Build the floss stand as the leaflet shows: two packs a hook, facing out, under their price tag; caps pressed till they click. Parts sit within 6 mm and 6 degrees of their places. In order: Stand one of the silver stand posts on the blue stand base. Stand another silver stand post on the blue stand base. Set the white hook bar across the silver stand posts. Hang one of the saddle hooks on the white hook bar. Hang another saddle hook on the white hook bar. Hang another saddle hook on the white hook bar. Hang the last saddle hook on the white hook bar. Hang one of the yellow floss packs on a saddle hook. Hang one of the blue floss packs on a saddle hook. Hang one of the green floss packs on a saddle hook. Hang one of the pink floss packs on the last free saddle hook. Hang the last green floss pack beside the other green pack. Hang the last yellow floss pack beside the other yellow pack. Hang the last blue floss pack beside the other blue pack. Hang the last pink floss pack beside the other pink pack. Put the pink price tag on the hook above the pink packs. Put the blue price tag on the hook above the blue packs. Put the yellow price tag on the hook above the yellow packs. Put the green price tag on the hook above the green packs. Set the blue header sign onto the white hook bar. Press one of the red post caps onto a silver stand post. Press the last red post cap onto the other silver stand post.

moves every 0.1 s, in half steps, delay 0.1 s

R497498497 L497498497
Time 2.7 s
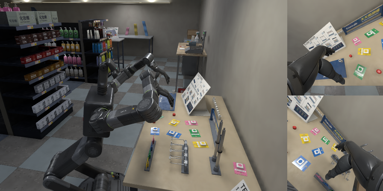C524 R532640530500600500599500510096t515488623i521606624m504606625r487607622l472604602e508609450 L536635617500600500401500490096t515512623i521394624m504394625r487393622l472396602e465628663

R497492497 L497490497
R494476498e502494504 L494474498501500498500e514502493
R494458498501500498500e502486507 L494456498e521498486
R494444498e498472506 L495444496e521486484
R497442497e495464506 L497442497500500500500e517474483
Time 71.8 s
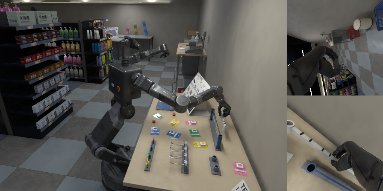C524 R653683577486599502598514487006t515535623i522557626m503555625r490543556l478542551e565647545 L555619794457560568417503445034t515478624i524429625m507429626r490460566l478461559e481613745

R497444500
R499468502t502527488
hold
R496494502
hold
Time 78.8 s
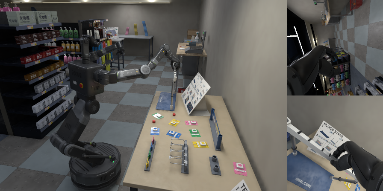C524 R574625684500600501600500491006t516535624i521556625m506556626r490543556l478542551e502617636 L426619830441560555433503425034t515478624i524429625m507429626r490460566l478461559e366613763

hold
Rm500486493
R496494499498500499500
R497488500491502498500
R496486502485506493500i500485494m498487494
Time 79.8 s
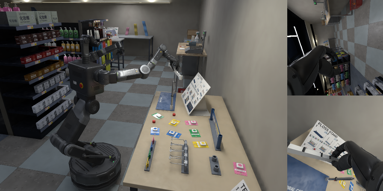C524 R574626684512599488597486482006t510535623i523553624m507558627r490543556l478542551e501618639 L426619830441560555433503425034t515478624i524429625m507429626r490460566l478461559e367613763

hold
R496496499
hold
Rt506528487m495485492
R496492499
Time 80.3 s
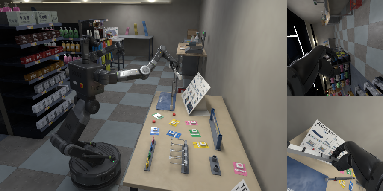C524 R574626684513598487597485481005t511535623i523553624m510557626r490543556l478542551e501620638 L426619830441560555433503425034t515478624i524429625m507429626r490460566l478461559e367613763

R496488499t507528487m495484491
R496484499
R496482499t508528488m499483491
hold
R497492500i497486493m502486493
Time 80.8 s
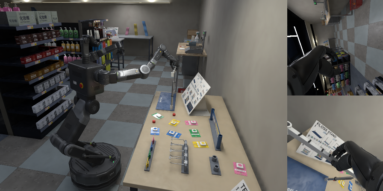C524 R574624684513598487597485481006t515534624i523556625m504555625r490543556l478542551e501618639 L426619830441560555433503425034t515478624i524429625m507429626r490460566l478461559e367613763

Rt503529487i497485493m500488494
hold
hold
hold
hold
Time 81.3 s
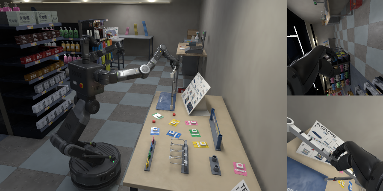C524 R574624684513598487597485481006t516534624i522556625m506555625r490543556l478542551e501618639 L426619830441560555433503425034t515478624i524429625m507429626r490460566l478461559e367613763

R495496496
R497496495
hold
hold
hold
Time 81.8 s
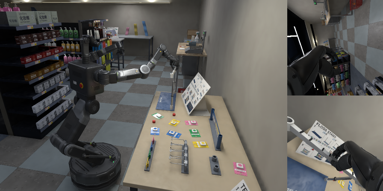C524 R574624684513598487597485481006t516534624i522556625m506555625r490543556l478542551e501618639 L426619830441560555433503425034t515478624i524429625m507429626r490460566l478461559e367613763

Rt502527489i498486495m499489494
Rt501523490i499488495m499490495
Rt501521492i499489496m500492496
Rt501519493i498490496
Rt501518493i498491496m500493496
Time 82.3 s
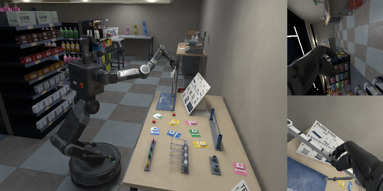C524 R574624684513598487597485481006t515534624i524556625m506555625r490543556l478542551e501618639 L426619830441560555433503425034t515478624i524429625m507429626r490460566l478461559e367613763

Rt501517494i498492497
Rt501516494
R497496500t501515495m499493497
R497502500
R496506499i499492497
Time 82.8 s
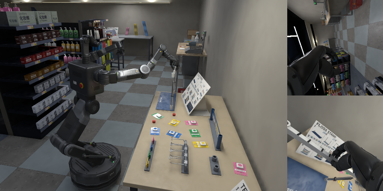C524 R574624684513598487597485481007t515534624i523556625m506556625r490543556l478542551e501618639 L426619830441560555433503425034t515478624i524429625m507429626r490460566l478461559e367613763

R496508499502500501500
R497506497
R498506499i498493497
R497508500
R496508499
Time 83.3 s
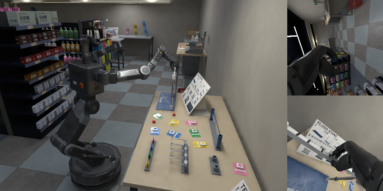C524 R574627684512599488597486481007t515534624i524556625m506556626r490543556l478542551e502620638 L426619830441560555433503425034t515478624i524429625m507429626r490460566l478461559e367613763

R496508499
R496506499
R496506499
R496508499
R498508499
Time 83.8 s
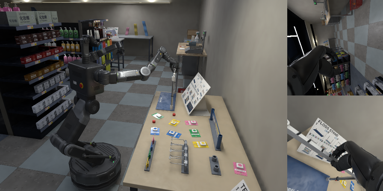C524 R574630684512599488597486481007t515534624i523556625m506556626r490543556l478542551e502622638 L426619830441560555433503425034t515478624i524429625m507429626r490460566l478461559e367613763

R498508499
R496506499
R496508499
R496504499
hold
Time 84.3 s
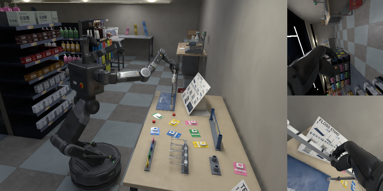C524 R574633684512599488597486481007t515534624i523556625m506556626r490543556l478542551e502624637 L426619830441560555433503425034t515478624i524429625m507429626r490460566l478461559e367613763

hold
hold
R496514499
R496534499e502520491
R498546499t503515495e503522487
R498544499502500501500e500524490
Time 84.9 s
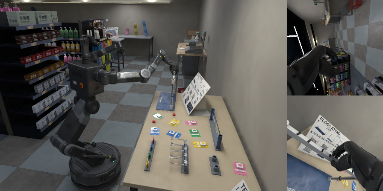C524 R573637684512599488597486481007t515534624i523556625m506556626r490543556l478542551e502627636 L426619830441560555433503425034t515478624i524429625m507429626r490460566l478461559e367613763

R496542499e499526492
R496544499
R496542499
R497542500
R496542499
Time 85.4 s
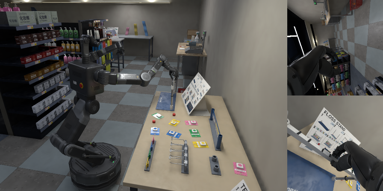C524 R574650684511599488597486481007t515534624i523556625m506556626r490543556l478542551e503634632 L426619830441560555433503425034t515478624i524429625m507429626r490460566l478461559e367613763

R497544497
R497542497
R498536499
R497528500499500502500
R496520499
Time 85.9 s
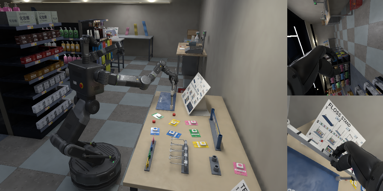C524 R574661684511599488597486481007t515534624i523556625m506556626r490543556l478542551e502640630 L426619830441560555433503425034t515478624i524429625m507429626r490460566l478461559e367613763

hold
R496500499
hold
hold
hold
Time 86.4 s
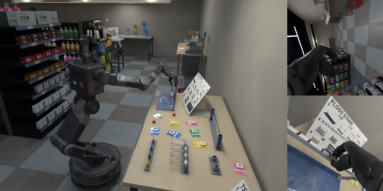C524 R573665684511599488597487481007t515534624i523556625m506556626r490543556l478542551e502642630 L426619830441560555433503425034t515478624i524429625m507429626r490460566l478461559e367613763

hold
R497498500
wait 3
R498498499t501508498i499497499m500496498
Rt501500500i500499500m500499500
Rt500499500i500501500m500501500
Rt500499500i500502500m500502500
Rt500498500i500503500m500503500
Rt500498500i500503500m500503500
R497498500t500492500i500509500m500510500r500499502l500500502
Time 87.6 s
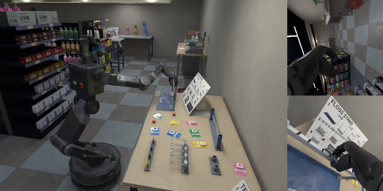C524 R574665684511599488597487481013t515531624i523559625m506559626r490543556l478542551e502641631 L426619830441560555433503425034t515478624i524429625m507429626r490460566l478461559e367613763

Rt500495500m500509499r500498506l500499503
Rr500499505l501498506
Ri500503500r500499503
Rr500500502l500500503
Rr500500502l500500502
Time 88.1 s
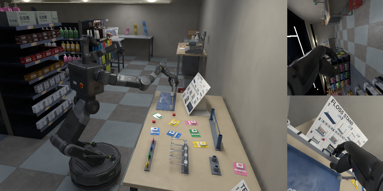C524 R574665684511599488597487481027t515525624i523568625m506568625r490541562l479540557e502642631 L426619830441560555433503425034t515478624i524429625m507429626r490460566l478461559e367613763

Rr499500503l500500502
Rl500499502
Rr500500502
hold
Rr500499501e505482491
Re510468485
R500496497501500498500e511464483
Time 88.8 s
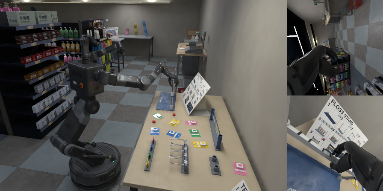C524 R573665684511599488597487481027t515525624i523568625m506568625r490541565l478539559e502640630 L426619830441560555433503425034t515478624i524429625m507429626r490460566l478461559e367613763

Re509464486
Re507462488
R496496499e506462492
R496496499e505462494
Re504460495
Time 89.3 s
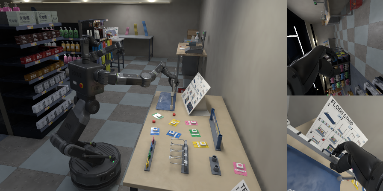C524 R574665684511599488597486481027t515525624i523568625m506568625r490540566l478539559e504631626 L426619830441560555433503425034t515478624i524429625m507429626r490460566l478461559e367613763

Re503460497
Re501462498
Re500462503
Re499462504
Re496458505
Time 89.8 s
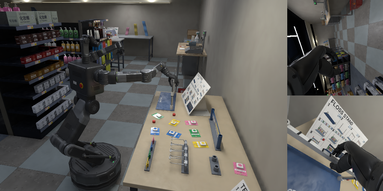C524 R574665684511599488597487481027t515525624i523568625m506568625r490540566l478539559e505621624 L426619830441560555433503425034t515478624i524429625m507429626r490460566l478461559e367613763

Re496466507
hold
hold
hold
R498470499e498484506
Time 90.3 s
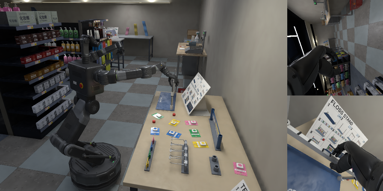C524 R574665684511599488597487481027t515525624i523568625m506568625r490540566l478539559e505615625 L426619830441560555433503425034t515478624i524429625m507429626r490460566l478461559e367613763

R493442499e496468505
R464426506500500500500e497464497
R426434515t500498500i500502500m500502500e496470486
R395444520499496502500e496472479
R377454524497492500500e495470483
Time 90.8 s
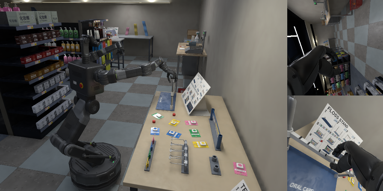C524 R567653685511599488597487481028t515525624i523568625m506568625r490540566l478539559e504608623 L426619830441560555433503425034t515478624i524429625m507429626r490460566l478461559e367613763

R367472523494486501500
R362488524492482501500
R361496531489478501500
R365498539487474500500e492484535
R369498553484468500500e487480554
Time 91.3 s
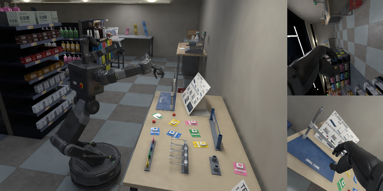C524 R535647692514598485599485494031t515523624i523570625m506570625r490540566l478539559e503603621 L426619830441560555434503425034t515478624i524429625m507429626r490460566l478461559e367613763

R376498566484462500500e476460568
R383500583482458500500e467462584
R394496592480454499500e461472595
R399500598480452499500e460488596
R409500596480452499500e456490588
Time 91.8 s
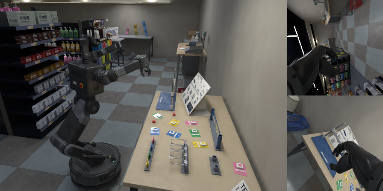C524 R505647709522595476595486530031t515523624i523570625m506570625r490540566l478539559e497595639 L426619830441560555433503425034t515478624i524429625m507429626r490460566l478461559e367613763

R425500579484460500500
R446500557490470500500
R472496528496484499500
R491498508
hold
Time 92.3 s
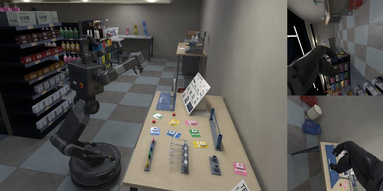C524 R488647727531591472581491558031t515523624i523570625m506570625r490540566l478539559e488594655 L425619830441560555433503425034t515478624i524429625m507429626r490460566l478461559e367613763

hold
R500498497
hold
hold
R501498496
hold
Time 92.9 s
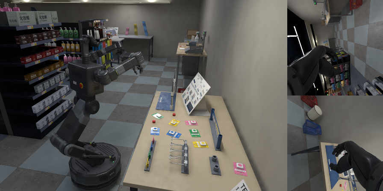C524 R488647727531591472581491558031t515523624i523570625m506570625r490540566l478539559e488594655 L425619830441560555433503425034t515478624i524429625m507429626r490460566l478461559e367613763

hold
hold
hold
B499496496
B498490489
B497482481
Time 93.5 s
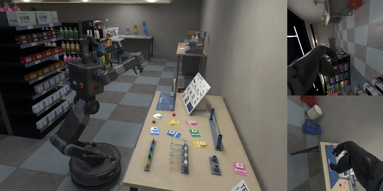C524 R489647726531591472581491558031t515523624i523570625m506570625r490540566l478539559e488594654 L427620830442560555433503426034t515478624i524429625m507429626r490460566l478461559e367613763

B496475473
B495467465
B494461458
B492455451
B490450446
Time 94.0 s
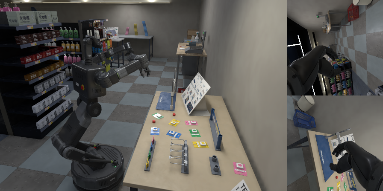C524 R509647698527591469588491547031t515523624i523570625m506570625r490540566l478539559e498594630 L460619809449560562424503435034t515478624i524429625m507429626r490460566l478461559e390613751

B489444440
B488440436
B487436430
B486434428
B486431425
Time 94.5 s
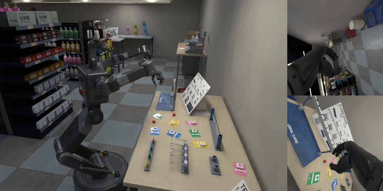C524 R536647640519591463596491526031t515523624i523570625m506570625r490540566l478539559e509594579 L513619759465560572411503454034t515478624i524429625m507429626r490460566l478461559e430613721

B485430424
B485430424
B485429423
B486431425
B486433427
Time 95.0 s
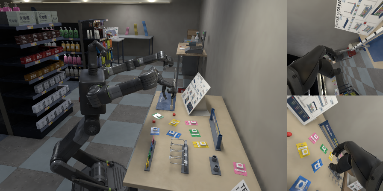C524 R549647565508591459600491498031t515523624i523570625m506570625r490540566l478539559e506594514 L560619685486560579402503480034t515478624i524429625m507429626r490460566l478461559e469613673

B487436431
B488440435
B488443438
B489448443
B491454450
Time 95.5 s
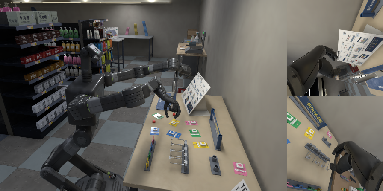C524 R542647498498591459596491474031t515523624i523570625m506570625r490540566l478539559e488594458 L583619612505560580400503505034t515478624i524429625m507429626r490460566l478461559e492613621

B493460457
B495466463
B496473471
B497480478
B498487487
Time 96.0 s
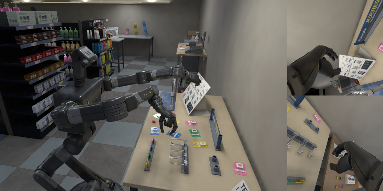C524 R532647461492591460592491461031t515523624i523570625m506570625r490540566l478539559e470594427 L587619569517560579402503518034t515478624i524429625m507429626r490460566l478461559e499613587

hold
hold
hold
hold
hold
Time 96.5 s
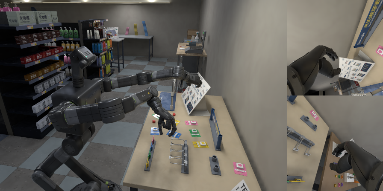C524 R530647458491591460591491460031t515523624i523570625m506570625r490540566l478539559e467594422 L588620565518560578402503520034t515478624i524429625m507429626r490460566l478461559e500613581

hold
hold
hold
hold
R517520504499496502500
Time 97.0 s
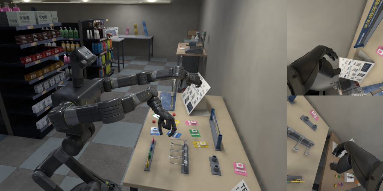C524 R530647458491591460591491460031t515523624i523570625m506570625r490540566l478539559e467594422 L587619564518560578402503520034t515478624i524429625m507429626r490460566l478461559e500613581

R539546509497492503500
R558570514496488505500
R570582516497486503500
R574588517497484503500e532556547
R574588517496484505500e530558555
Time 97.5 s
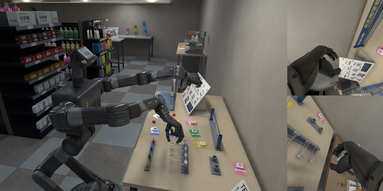C524 R543662461492590457594493467031t515523624i523570625m506570625r490540566l478539559e473603428 L588620564518560578402503520034t515478624i524429625m507429626r490460566l478461559e500613581

R573584518496484505500e529564562
R569582517497484503500e523568560
R555568514499486502500e517558552
R539544509498490499500
R517520504
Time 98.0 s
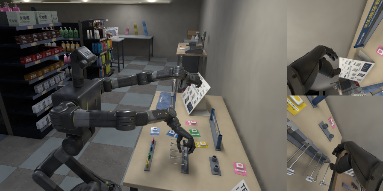C524 R560682465493588454598497479031t515523624i523570625m506570625r490540566l478539559e479618443 L588620565518560578402503520034t515478624i524429625m507429626r490460566l478461559e500613582

hold
hold
R498498499500500500500
hold
R498498499
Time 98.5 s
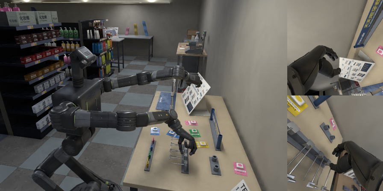C524 R562684465494588453598496481031t515523624i523570625m506570625r490540566l478539559e480620445 L587619564518560578402503520034t515478624i524429625m507429626r490460566l478461559e500613582

hold
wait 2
R497498497
R498498496
hold
hold
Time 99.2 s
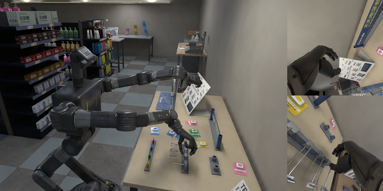C524 R562684465494588453598496481031t515523624i523570625m506570625r490540566l478539559e480620445 L588619564518560578402503520034t515478624i524429625m507429626r490460566l478461559e500613582

hold
R495516491
R492532481501500498500
R491542477
R494534479
R495532481
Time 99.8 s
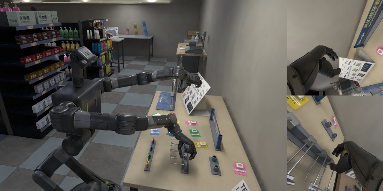C524 R561690462495588453598496481031t515523624i523570625m506570625r490540566l478539559e479623443 L588619564518560578402503520034t515478624i524429625m507429626r490460566l478461559e500613582

R495528483
R496516489
hold
hold
Rt500503500i500498500m500498500
Rt500505500i500496500m500495500
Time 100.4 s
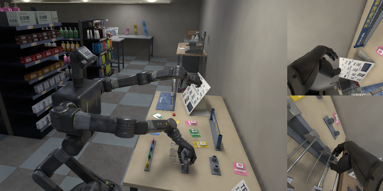C524 R561695459495588453598496481031t515523624i523570625m506570625r490540566l478539559e479627441 L588619564518560578402503520034t515478624i524429625m507429626r490460566l478461559e500613582

hold
Rt500504500i500496500m500495500
Rt500503500i500496500m500495500
Rt500503500i500496500m500495500
Rt500503500i500496500m500495500
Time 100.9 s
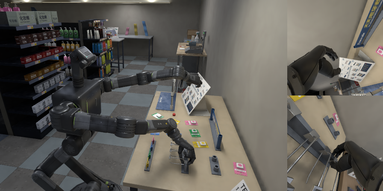C524 R561695459495588453598496481019t515529624i523564625m506563625r490540566l478539559e479627441 L588619564518560578402503520034t515478624i524429625m507429626r490460566l478461559e500613582

Rt500499500i500496500m500495500
Ri500496500m501500500
Rt500501500i500499500m500499499
Rt501506499i500499499m500497498l501500500
Rt501510498i499497499m500495498r500501498l501501498
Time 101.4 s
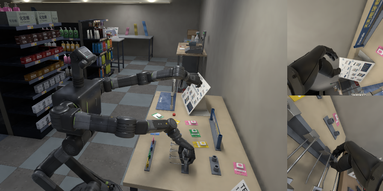C524 R561695459495588453598496481016t515529624i524560626m506561625r490540566l478539559e479627441 L588619564518560578402503520034t515478624i524429625m507429626r490460566l478461559e500613582

Rt501512497i499495498m500493498r500500497
Rl501500497
Ri499494498r500500497l501500498
Rm499493497r500500497l501500498
Rl500500498
Ri500495499r500500497l500500498
R497488497 L493486484497500500500t500499500i500501500m500501500
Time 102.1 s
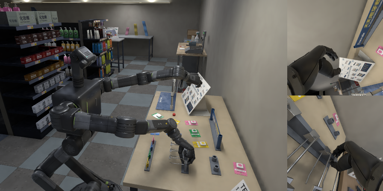C524 R561695459495588453598496481014t515531624i523560625m506560625r490540561l479540555e479627441 L588619564518560578402503520034t515478624i524429625m507429626r490460566l478461559e500613582

R497468497r500501497l500501498 L484464456493500502500
R497446497e499468494 L475446426487500503500
R497432497e498458496 L468440404483500502500
R485420487t500511497r500501498l500501498 L463452390480500502500
R463410470 L463470384479500504500
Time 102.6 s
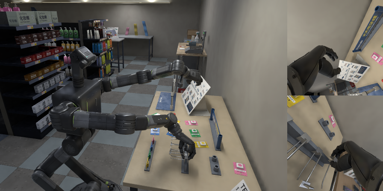C524 R561684459495588453598496481014t515531624i524560625m506559625r490541558l478541552e479621440 L583610549517568572402503520032t515477624i524429625m507430626r490460566l478461559e500607572

R439410448 L463488382479500504500
R422418434r500502499 L464498380479502504500
R415424428e442440403 L463518384479502504500
R413426426e435444408 L465542394482500503500
R412426428e427450412 L471572412485500503500
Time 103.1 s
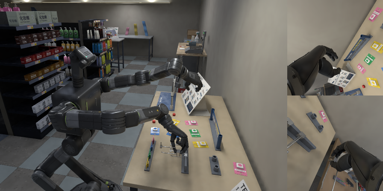C524 R544664445496588454598495481014t515531624i524560625m506559625r490543556l478541551e469605419 L574611518515580558402504520032t515477624i524429625m507430626r490460566l478461559e499604553

R410430429e423462417 L479596437487500503500e507552482
R413428429e417468422 L486610457490500502500
R413426429e412472428 L489618473492500501500
R412428431e408482432 L491622477
R413428429e404486440 L491620480494500501500
